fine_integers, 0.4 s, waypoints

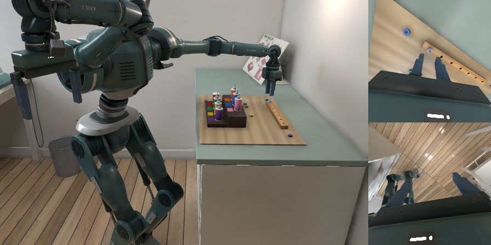R 340 -486 338, 0 0 -100, 0 -100 0, 110. L 411 645 80, 0 -1 -100, 81 -59 1, 29. Base. Camera 934 -822 568, -54 74 -40, 81 59 0
33983,-48589,33833,31415,2,-1,11000,41111,64540,7974,27890,14212,-48,2881,0,0,0

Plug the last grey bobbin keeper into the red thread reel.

33993,-48584,33808,31415,7,-7,11000,41469,65083,4195,27911,14327,-28,2881,-11,17,1
